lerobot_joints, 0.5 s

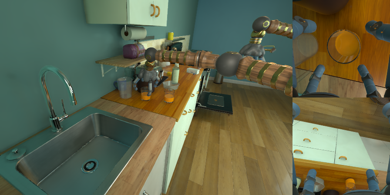R joints 52 101 -76 108 105 -100 -31, 632 -231 255, 0 0 -100, 0 100 0, 195, tips 0 -110 179, 109 0 179, 0 109 179, -109 0 179. L joints -14 91 92 44 -73 -72 46, 1029 301 110, 42 -13 -90, -21 -98 4, 128, tips 0 75 179, 76 0 179, 0 -72 179, -73 0 179. Torso joints 297. Camera 181 809 501, 77 -47 -44, -51 -86 2
{"right_j1.pos": 51.5, "right_j2.pos": 101.5, "right_j3.pos": -75.6, "right_j4.pos": 107.9, "right_j5.pos": 105.4, "right_j6.pos": -99.8, "right_j7.pos": -30.8, "right_grip.pos": 100, "right_thumb_x.pos": 0.0, "right_thumb_y.pos": -109.6, "right_thumb_z.pos": 178.9, "right_index_x.pos": 109.4, "right_index_y.pos": 0.0, "right_index_z.pos": 179.0, "right_middle_x.pos": 0.0, "right_middle_y.pos": 109.4, "right_middle_z.pos": 179.0, "right_ring_x.pos": -109.4, "right_ring_y.pos": 0.0, "right_ring_z.pos": 179.0, "left_j1.pos": -14.3, "left_j2.pos": 91.5, "left_j3.pos": 92.1, "left_j4.pos": 43.9, "left_j5.pos": -72.9, "left_j6.pos": -71.8, "left_j7.pos": 45.5, "left_grip.pos": 66, "left_thumb_x.pos": 0.0, "left_thumb_y.pos": 75.2, "left_thumb_z.pos": 179.4, "left_index_x.pos": 76.3, "left_index_y.pos": 0.0, "left_index_z.pos": 179.0, "left_middle_x.pos": -0.3, "left_middle_y.pos": -72.5, "left_middle_z.pos": 179.1, "left_ring_x.pos": -72.6, "left_ring_y.pos": -0.3, "left_ring_z.pos": 179.5, "t1.pos": 297.3}

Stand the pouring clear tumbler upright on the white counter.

{"right_j1.pos": 51.5, "right_j2.pos": 101.5, "right_j3.pos": -75.6, "right_j4.pos": 107.9, "right_j5.pos": 105.3, "right_j6.pos": -99.8, "right_j7.pos": -30.8, "right_grip.pos": 100, "right_thumb_x.pos": 0.0, "right_thumb_y.pos": -109.6, "right_thumb_z.pos": 178.9, "right_index_x.pos": 109.4, "right_index_y.pos": 0.0, "right_index_z.pos": 179.0, "right_middle_x.pos": 0.0, "right_middle_y.pos": 109.4, "right_middle_z.pos": 179.0, "right_ring_x.pos": -109.4, "right_ring_y.pos": 0.0, "right_ring_z.pos": 179.0, "left_j1.pos": -23.5, "left_j2.pos": 96.6, "left_j3.pos": 91.1, "left_j4.pos": 63.2, "left_j5.pos": -74.3, "left_j6.pos": -77.8, "left_j7.pos": 36.5, "left_grip.pos": 99, "left_thumb_x.pos": 0.0, "left_thumb_y.pos": 109.4, "left_thumb_z.pos": 178.7, "left_index_x.pos": 109.4, "left_index_y.pos": 0.0, "left_index_z.pos": 178.3, "left_middle_x.pos": -0.3, "left_middle_y.pos": -107.7, "left_middle_z.pos": 178.4, "left_ring_x.pos": -107.8, "left_ring_y.pos": -0.3, "left_ring_z.pos": 178.8, "t1.pos": 297.9}
